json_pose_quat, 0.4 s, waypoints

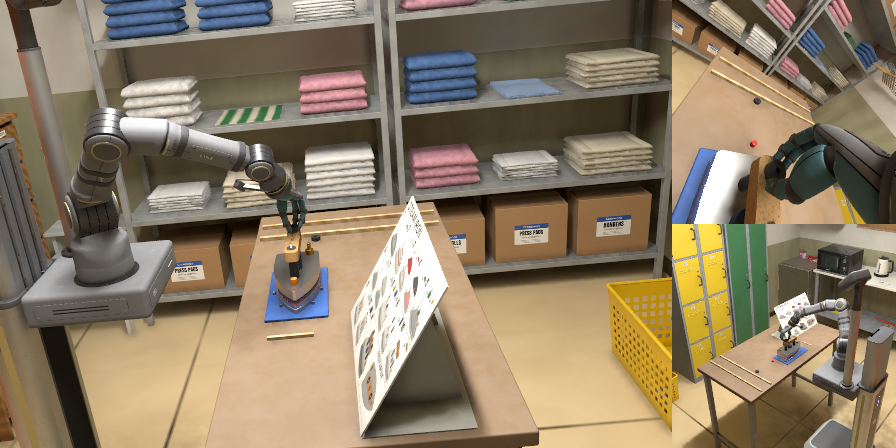R 506 54 156, -1 -1 -100, 56 83 -1, 19, tips 11 22 104, 20 54 105, 5 53 105. Base. Camera 641 -1437 728, -2 93 -36, 100 -1 -9
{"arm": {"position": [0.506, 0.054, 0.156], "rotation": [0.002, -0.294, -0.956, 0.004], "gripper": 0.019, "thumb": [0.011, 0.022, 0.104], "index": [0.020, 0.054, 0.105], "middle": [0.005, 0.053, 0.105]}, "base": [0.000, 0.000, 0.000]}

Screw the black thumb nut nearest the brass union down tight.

{"arm": {"position": [0.504, 0.054, 0.154], "rotation": [0.001, -0.645, -0.764, 0.002], "gripper": 0.004, "thumb": [0.014, 0.035, 0.101], "index": [0.019, 0.049, 0.104], "middle": [0.005, 0.048, 0.103]}}
